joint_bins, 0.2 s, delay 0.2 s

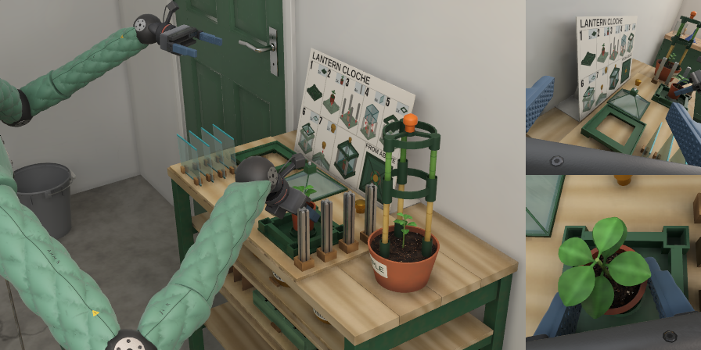R joints 38 52 -42 117 -133 64 23, 791 -242 71, 62 31 -72, 46 -89 0, 57. L joints 15 53 1 118 -78 45 -32, 738 360 288, 62 -78 -12, -78 -62 3, 110. Torso joints 628. Base. Camera 253 -1645 970, 27 84 -47, 95 -32 -4

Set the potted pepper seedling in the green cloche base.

126 128 128 127 126 126 128 126 128 128 128 128 128 128 128 255 128 128 128 128
